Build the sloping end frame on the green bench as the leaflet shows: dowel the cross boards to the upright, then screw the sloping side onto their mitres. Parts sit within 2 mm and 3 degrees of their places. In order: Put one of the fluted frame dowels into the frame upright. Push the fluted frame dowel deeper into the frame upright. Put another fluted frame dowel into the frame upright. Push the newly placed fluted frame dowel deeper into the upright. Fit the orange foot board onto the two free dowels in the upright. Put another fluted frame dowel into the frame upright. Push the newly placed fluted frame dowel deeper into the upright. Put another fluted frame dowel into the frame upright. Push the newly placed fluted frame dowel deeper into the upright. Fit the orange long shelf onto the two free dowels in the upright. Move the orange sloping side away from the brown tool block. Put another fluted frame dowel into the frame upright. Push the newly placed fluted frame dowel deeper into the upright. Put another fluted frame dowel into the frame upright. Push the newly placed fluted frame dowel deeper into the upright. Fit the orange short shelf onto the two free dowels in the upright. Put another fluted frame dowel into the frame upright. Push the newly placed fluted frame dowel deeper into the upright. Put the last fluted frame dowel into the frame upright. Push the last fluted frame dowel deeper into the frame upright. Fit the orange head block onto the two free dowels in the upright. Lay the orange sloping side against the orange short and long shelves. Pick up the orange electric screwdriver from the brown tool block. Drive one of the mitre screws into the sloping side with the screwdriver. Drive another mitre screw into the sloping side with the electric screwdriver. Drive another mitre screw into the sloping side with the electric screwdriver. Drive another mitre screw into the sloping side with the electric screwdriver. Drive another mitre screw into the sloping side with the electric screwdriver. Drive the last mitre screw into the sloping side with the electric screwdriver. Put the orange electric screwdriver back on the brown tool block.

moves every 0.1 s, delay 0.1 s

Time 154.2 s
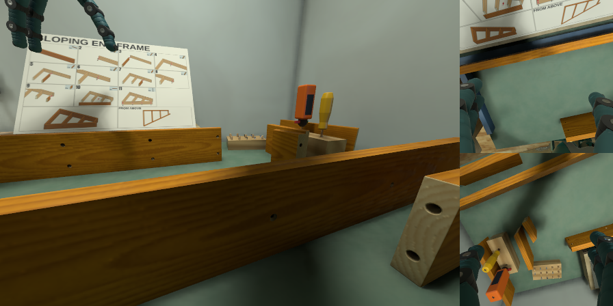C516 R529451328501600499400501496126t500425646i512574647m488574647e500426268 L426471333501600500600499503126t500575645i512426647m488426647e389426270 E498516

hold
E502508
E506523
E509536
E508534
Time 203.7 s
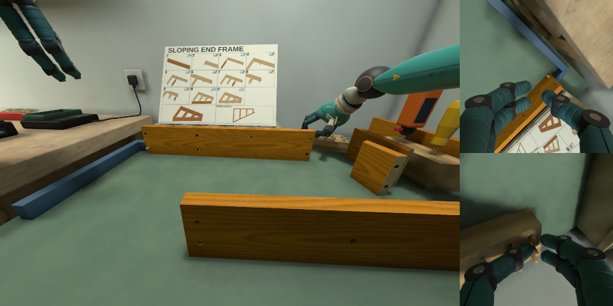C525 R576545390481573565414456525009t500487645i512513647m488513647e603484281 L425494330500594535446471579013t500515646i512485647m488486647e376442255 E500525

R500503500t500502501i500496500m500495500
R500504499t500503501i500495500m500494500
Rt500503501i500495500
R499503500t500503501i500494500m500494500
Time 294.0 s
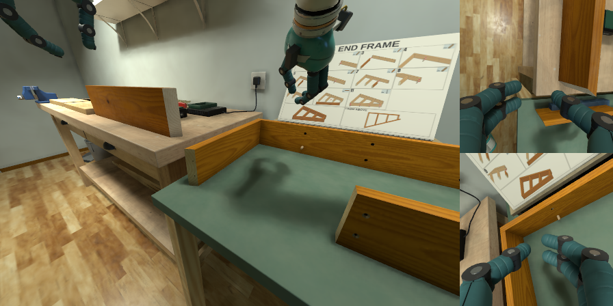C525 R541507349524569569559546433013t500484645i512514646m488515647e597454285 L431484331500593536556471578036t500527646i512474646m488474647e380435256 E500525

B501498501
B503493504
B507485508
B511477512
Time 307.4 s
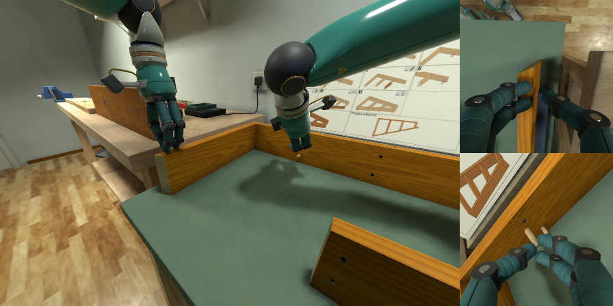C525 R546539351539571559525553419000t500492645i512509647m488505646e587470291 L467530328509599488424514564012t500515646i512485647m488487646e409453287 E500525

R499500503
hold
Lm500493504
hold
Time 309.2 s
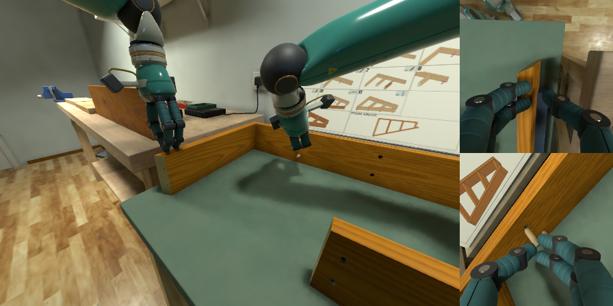C525 R547539352544571556520553417000t500492645i512509647m488505646e586471291 L467530328509599488424514563013t500515646i512486647m488486646e409452287 E500525

hold
R500501501 Lm500490504
hold
R500501502
R501501503
R502501504
R503502504 Lm500490504
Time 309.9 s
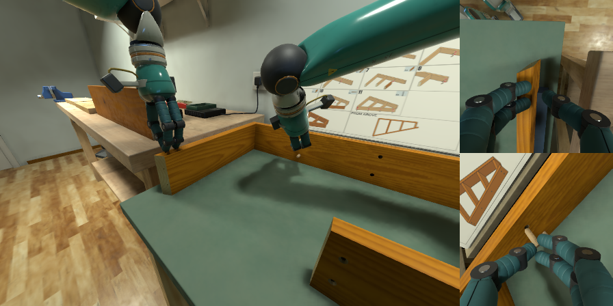C525 R548539353544571556520553417000t500492645i512509647m488505646e586471291 L466530328509599488424514563013t500515646i512486647m488486646e409452287 E500525

R502503504
R502504503499500499500 Lm500489504
R502504502
R502504502500500500500
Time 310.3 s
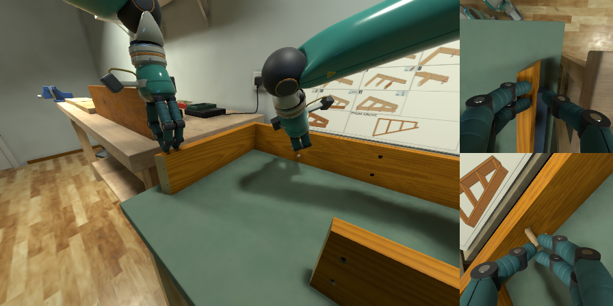C525 R548540354544571555520552417000t500492645i512509647m488505646e586471291 L466530328509599488424514563013t500515646i512486647m488486646e409452287 E500525

R502504503
R502503503
R501502503
R501501503
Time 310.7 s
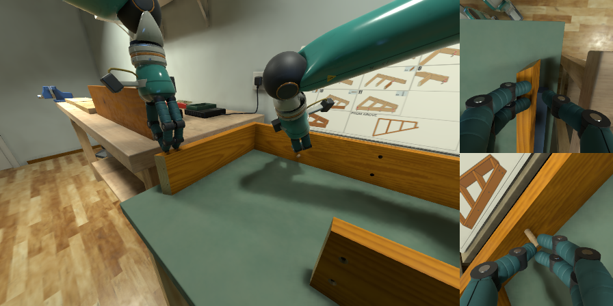C525 R549541354544571555520552417000t500492645i512509647m488505646e586472291 L466530328509599488424514563013t500515646i512486647m488485646e409452287 E500525

R502501503
R502500503t500503498m500499499
R502500503t500504498i500494498
hold
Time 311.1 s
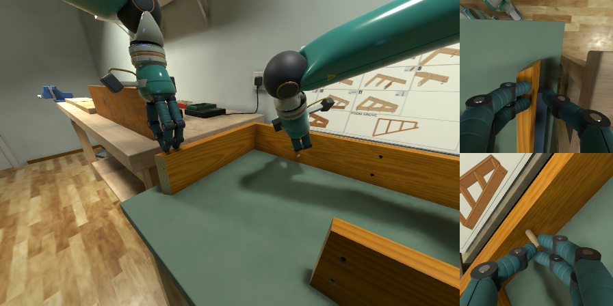C525 R549540355544571555520552417000t500493645i512510647m488505646e586472291 L466530329509599488424514563013t500515646i512486647m488485646e409453287 E500525

Ri500493497m500499499
Rt500504499
hold
Rt500507497i500490496m500497499
R501501502t500517491i500482492m500489495
R500501501i500483492m500488494
Rt500505498i500494498m500497499
Rt500498501i500501500m500504501
Rt500496500i500503500m500506501
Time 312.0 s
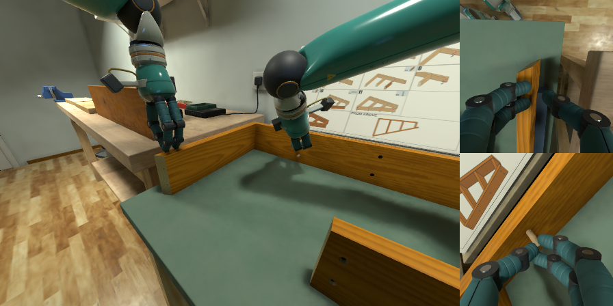C525 R549540355544571555520552417000t500494644i512510647m488501644e586472291 L466530328509599488424514563013t500515646i512486647m488485646e409452287 E500525

Rt500495500i500504500m500506501
Rt500495500i500504500m500506501
Rt500494501i500504500m500507501
Ri500501500m500506501
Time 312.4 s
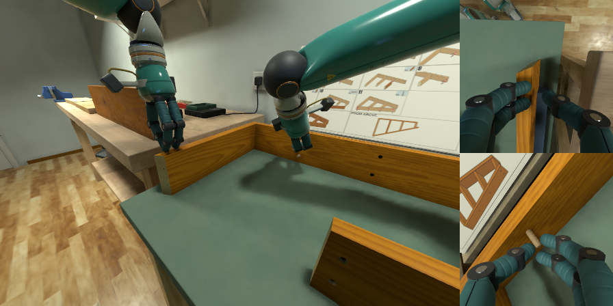C525 R549540355544571555520552417004t500489645i512514647m488508645e586472291 L466530328509599488424514563013t500515646i512486647m488485646e409452287 E500525

hold
Ri500499499
R500501500t500499500m500502500
R497501497
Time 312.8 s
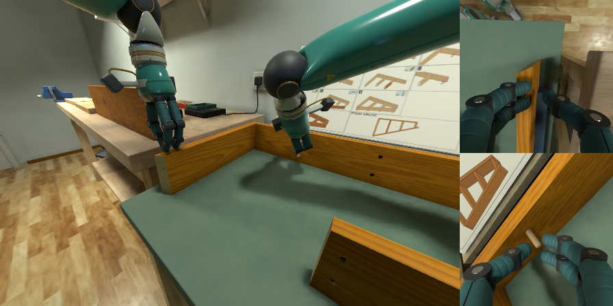C525 R549540355544571555520552417011t500485646i512514647m488513646e586472291 L466530328509599488424514563013t500515646i512486647m488485646e409452287 E500525

R494501493
R492500492500498499500e497496501
R493500494500495499500
R495500498501491499500
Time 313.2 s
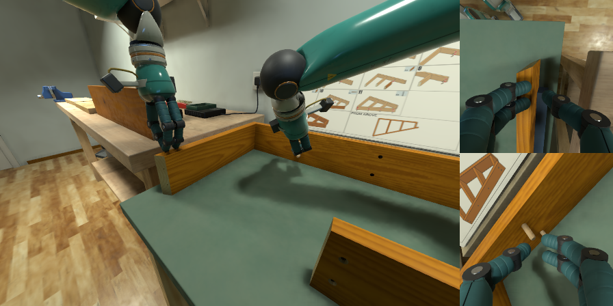C525 R547540352543570557522553418013t500485646i512514646m488514646e585471291 L466530328509599488424514563013t500515646i512486647m488485646e409453287 E500525

R498501502501488498500
R498500504501487497500
R498500503502487497500
R498499503502487498500
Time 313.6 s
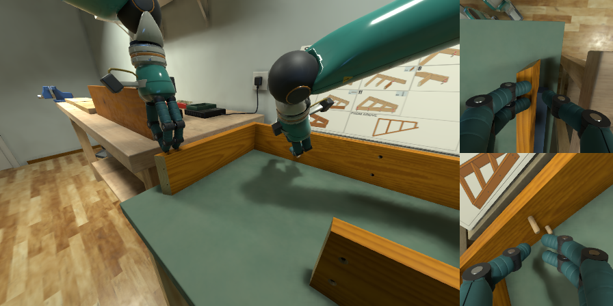C525 R545540352535568564537553424013t500485646i512514646m488514646e588470290 L466530328509599488424514563013t500515646i512486647m488485646e409453287 E500525

R498500503501487498500
R499500502500492499500
R500501501500497500500
hold
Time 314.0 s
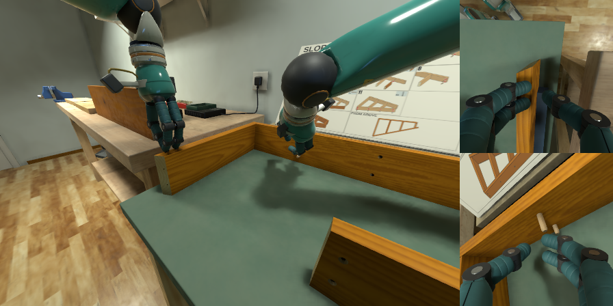C525 R544540353527566570549553431013t500485646i512514646m488514646e592468289 L466530328509599488424514563013t500515646i512486647m488485646e409453287 E500525

R500501501
hold
R502500502
R503500503
R504501504
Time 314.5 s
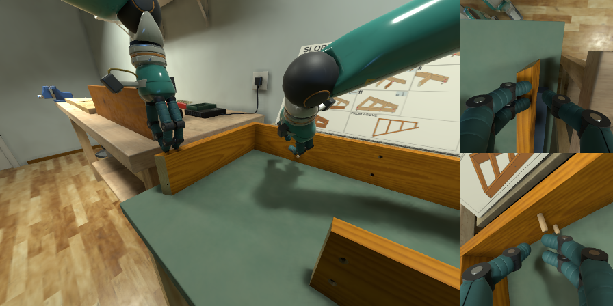C525 R545539353526566570549553431013t500485646i512514646m488514646e592468289 L466530328509599488424514563013t500515646i512486647m488485646e409453287 E500525

R504501505
R506500508
R508500510i500500501
R510500511
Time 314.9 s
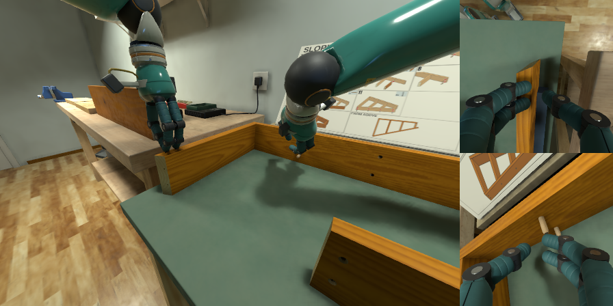C525 R545539355526567570549553431013t500485646i512515646m488514646e593468289 L466530329509599488424514563013t500515646i512486647m488485646e409453287 E500525

R512501513 Li500500499
R513501514
R514501515
R514501515i500498502 Li500499500
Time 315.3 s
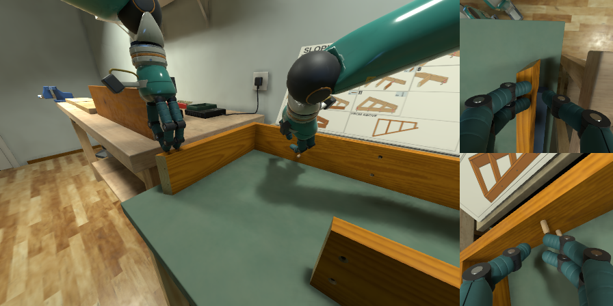C525 R547539356525567569549553431014t500485646i512516646m488514646e594468289 L467530329509599489424514563013t500515646i512486646m488485646e409453287 E500525

R514501515i500497502
hold
R514501514i500496502
hold
Ri500495502
L501507500
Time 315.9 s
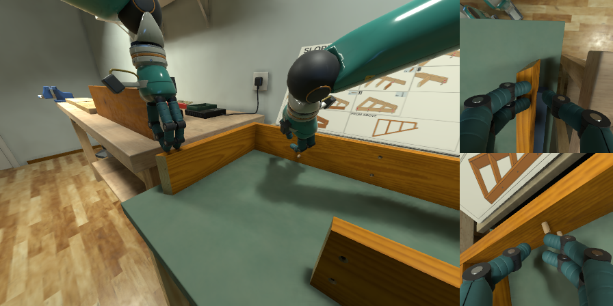C525 R547539357525568569549553430014t500485646i512517646m488514646e594468289 L467530329509599489424514563013t500515646i512485646m488485647e409453288 E500525

R511502511i500494502 L501502500
R507502507i500494502 L500496499499500501500
R500502501e497499502 L499486499500499500500
R493499495t500496500i500500501m500504500e495497502 L495475500502497500500m500501500e492483492
R487486487t500487500i500511500m500513500e496491501 L484466499503491500500m500508497e484476486
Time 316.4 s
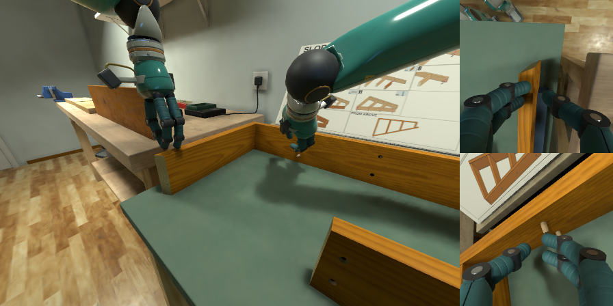C525 R546539356527567569548553430013t500485646i512514648m488514646e593467289 L466527328509599488423514563018t500515646i512485646m488476650e408451286 E500525

R483469481t500486500i500515499m500514501e497482500 L474460499505483501500m500509497
R485457481i500514499e499476499 L469460498506480502500m500507497
R488453485i500508499m500505500e499473498 L470459499507479502500
R492462489 L470461500506479502500
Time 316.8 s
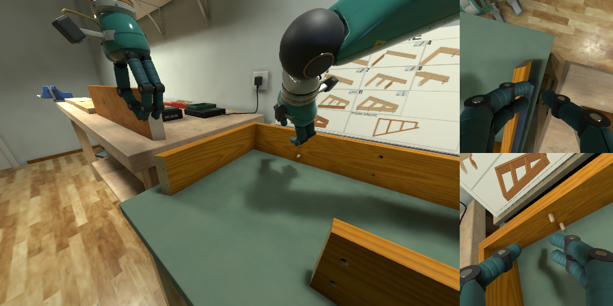C525 R540527349526566570549554431037t500472646i512525648m488527647e592461288 L457511328509600498412509546014t500515646i512485646m488484647e399440278 E500525

R494472492i500501499 L469461501506480502500
R497486496 L467462501507480502500
R498495499 L467464501508481502500
L471476501506484502500
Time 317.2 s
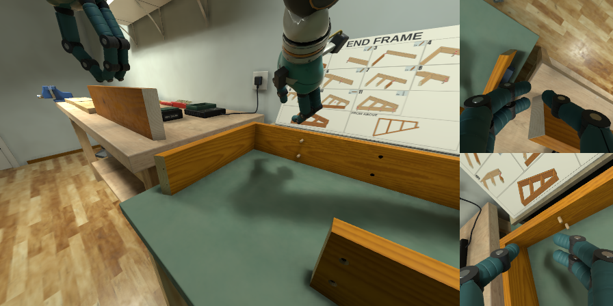C525 R537514346526566570549553431041t500470646i512528647m488528646e592453287 L443494328505599510402503518013t500515646i512485646m488485647e390432267 E500525

L477489501504489502500
L487498501502494501500
L496500500
hold
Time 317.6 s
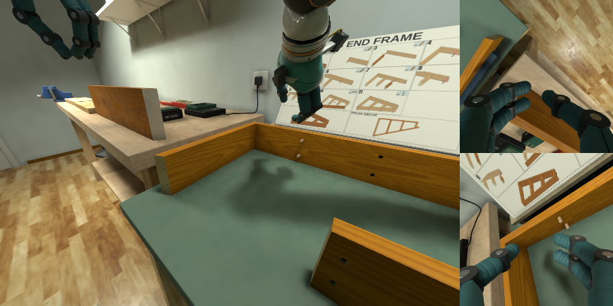C525 R537514346526566570549553431041t500470646i512529646m488529646e592453288 L433487328500598518400500500013t500515646i512485646m488485647e386431261 E500525

hold
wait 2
L499501501
hold
hold
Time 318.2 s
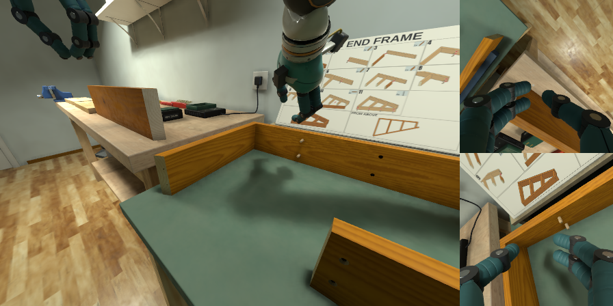C525 R537514346526566570549553431041t500470646i512529646m488529646e592453288 L433487328500598518400500500013t500515646i512485646m488485647e386431261 E500525

L500501500
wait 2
B499502497
B495506489
B491511478
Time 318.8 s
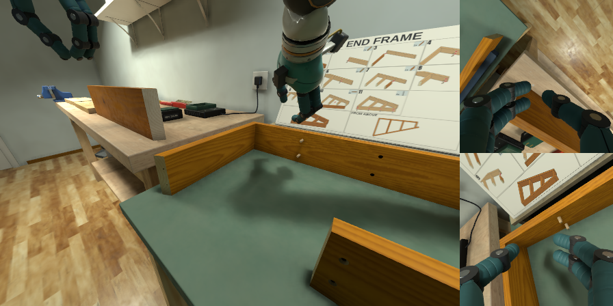C525 R537514346526566570549553431041t500470646i512529646m488529646e591453287 L433487329500598518400500500013t500515646i512485646m488485647e385431261 E500525

R499499498 B486517466
B482523456
B478528447
B475532439
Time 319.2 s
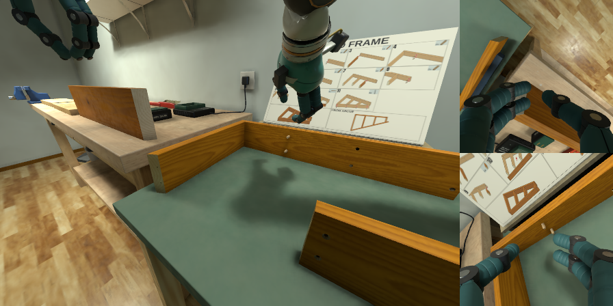C525 R537514345526566570549553431041t500470646i512529646m488529646e591453287 L433487329500598517400500500013t500515646i512485646m488485647e385431261 E500525

B473535433
B472537430
B472538428
B472538428
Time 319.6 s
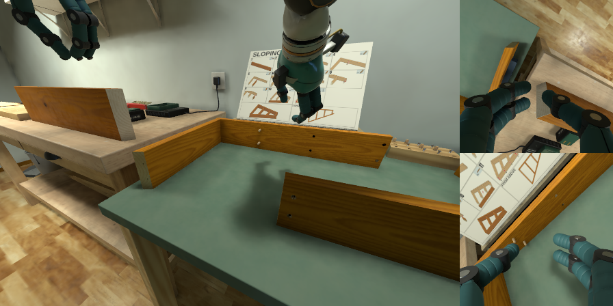C525 R537514345526566570549553431041t500470646i512529646m488529646e592454288 L433487329500598517400500500013t500515646i512485646m488485647e385431261 E500525

B473537430
B475534435
B477531442
B479526450
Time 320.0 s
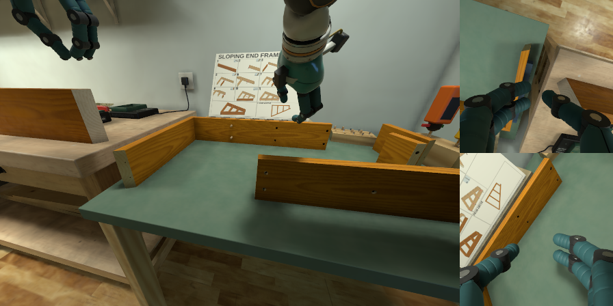C525 R537514345526566570549553431041t500470646i512529646m488529646e592454288 L433487329500598517400500500013t500515646i512485646m488485647e386431261 E500525

B483521459
B488516469
B492510480
hold
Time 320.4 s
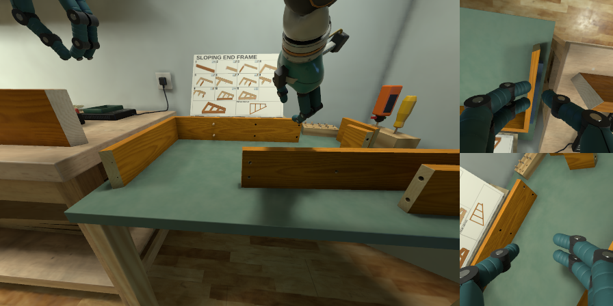C525 R537514345526566570549553431041t500470646i512529646m488529646e592454288 L433487328500598518400500500013t500515646i512485646m488485647e386431261 E500525

hold
hold
hold
hold
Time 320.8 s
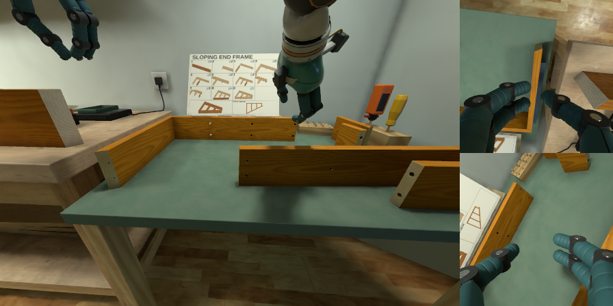C525 R537514345526566570549553431041t500470646i512529646m488529646e591453287 L433487329500598518400500500013t500515646i512485646m488485647e385431261 E500525

hold
hold
hold
R511499499497500502500
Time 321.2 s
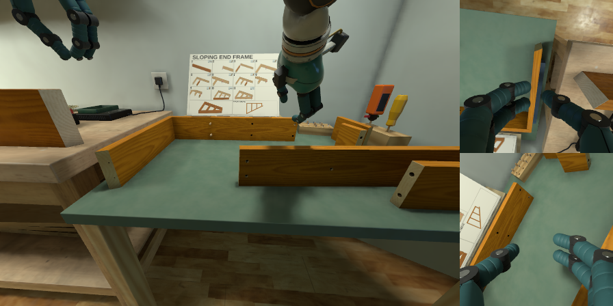C525 R537514345526566570549553431041t500470646i512529646m488529646e592454288 L433487329500598518400500500013t500515646i512485646m488485647e386431261 E500525

R523497498494499504500
R537496498490498506500
R547496497488498508500
R551495497487498509500
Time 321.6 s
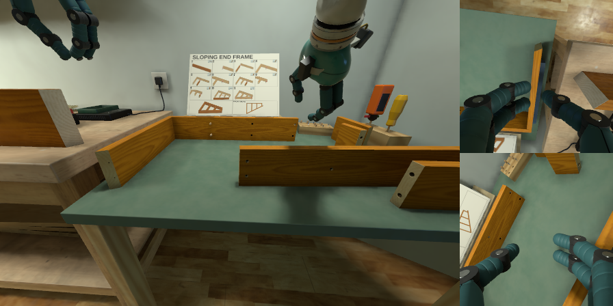C525 R549513345521575563547549426041t500470646i512529646m488529646e602452282 L433487329500598518400500500013t500515646i512485646m488485647e386431261 E500525

R551495496486498509500e539491463
R551496496486498509500e532492465
R550496495486499509500e526493468
R548500490487502509500
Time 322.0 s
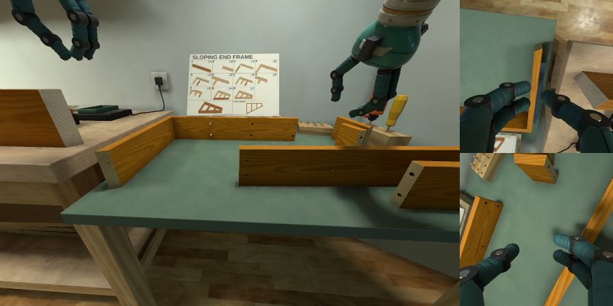C525 R571512342508588546543539419041t500470646i512529646m488529646e619448267 L433487329500598518400500500013t500515646i512485646m488485647e386431261 E500525

R545503484487505508500
R542507477488508508500
R539510473488511507500
R539511470488513507500
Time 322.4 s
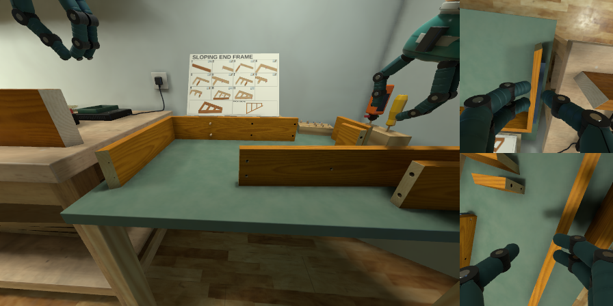C525 R590513334500596529531528409041t500470646i512529646m488529646e627448255 L433487329500598518400500500013t500515646i512485646m488485647e386431261 E500525

R539512470488513507500
R538513470488513507500
R538514470488513507500
R537517471489511507500
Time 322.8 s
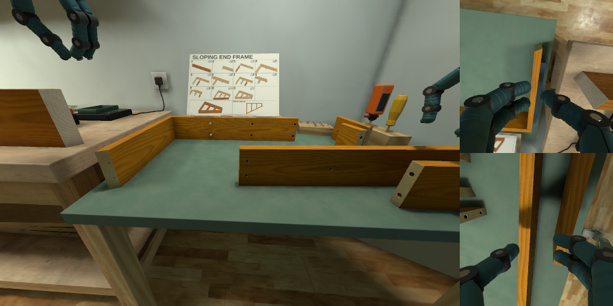C525 R606519321494599513510513401041t500470646i512529646m488529646e632448244 L433487329500598518400500500013t500515646i512485646m488485647e386431261 E500525

R535519473491510506500
R528518478493508504500
R520513485495505502500
R510508492
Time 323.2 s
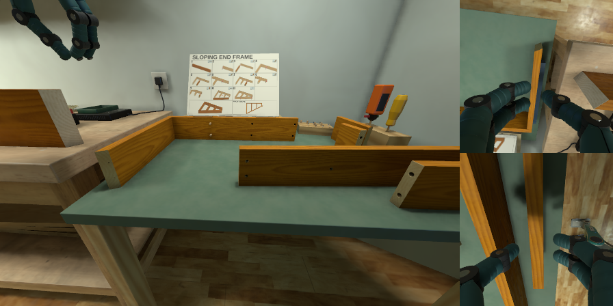C525 R619526310487599502496501400041t500470646i512529646m488529646e635449237 L433487329500598518400500500013t500515646i512485646m488485647e386431261 E500525

R503503497
R500500499500500500500
hold
R500501501t500504500i500496500m500496500
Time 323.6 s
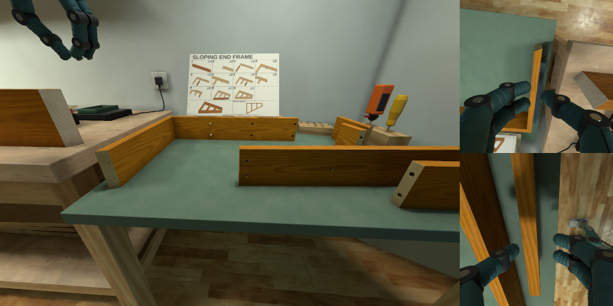C525 R621527308486599501495500400041t500470646i512529646m488529646e636449236 L433487329500598518400500500013t500515646i512485646m488485647e386431261 E500525

R500508505t500508498i500494499m500494499
R500515509t500503500i500497500m500497500
R499518507t500510497i500493498m500493498
R498519503t500518494i500486496m500486496
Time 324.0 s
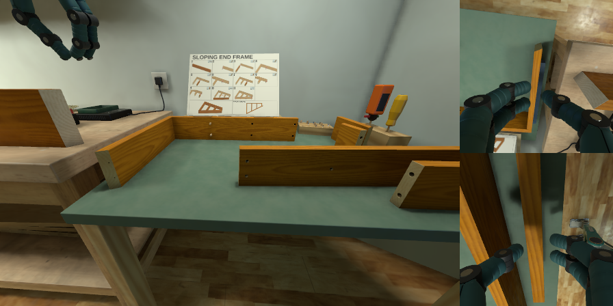C525 R621532311486599501495500400032t500475645i512524646m488524646e635451238 L433487329500598518400500500013t500515646i512485646m488485647e386431261 E500525

R497521500t500498501i500501501m500501501e499503507
R497520500m500505502
R498513500t500489503i500507502m500507502
R500504500t500495501i500503501m500503501
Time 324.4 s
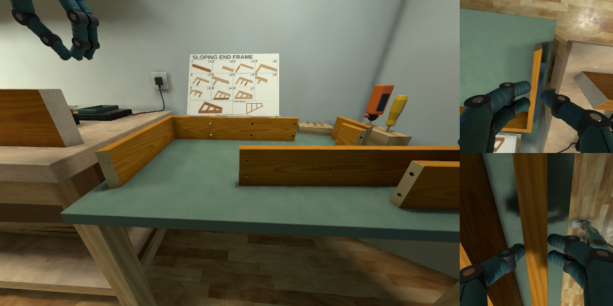C525 R620540311486599501495500400029t500476645i512523646m488523646e635453242 L433487329500598518400500500013t500515646i512485646m488485647e386431261 E500525

R500500500t500499500i500501500m500501500
Rt500505500i500496500m500496500
Ri500495500m500495500
Rt500505500i500495500m500495500
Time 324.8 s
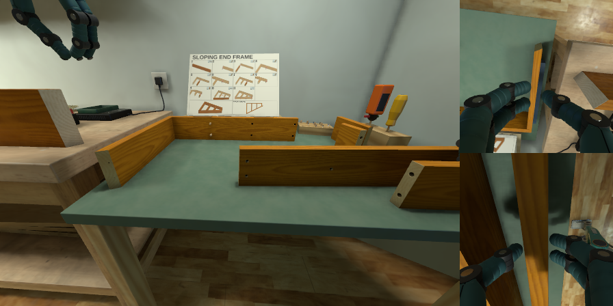C525 R620540311486599501495500400030t500476645i512523647m488523647e635453242 L433487329500598518400500500013t500515646i512485646m488485647e386431261 E500525

Rt500505500i500495500m500495500
Rt500505500i500495500m500495500
Rt500505500i500495500m500495500
Rt500501500i500499500m500499500
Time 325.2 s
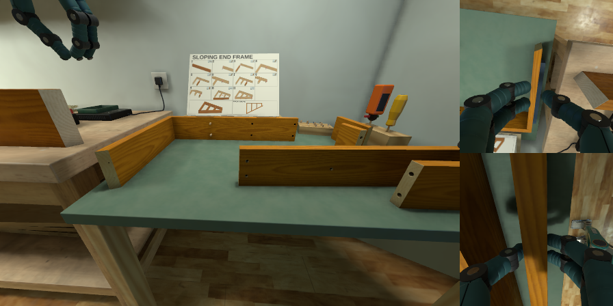C525 R620540311486599501495500400019t500481646i512518647m488518647e635453242 L433487329500598518400500500013t500515646i512485646m488485647e386431261 E500525

Rt500513495i500490496m500490496
Rt500526487i500480491m500480491
Rt500534479i500472486m500472486
R500499500
R500497500t500533480i500472486
R500495500t500532481m500472486
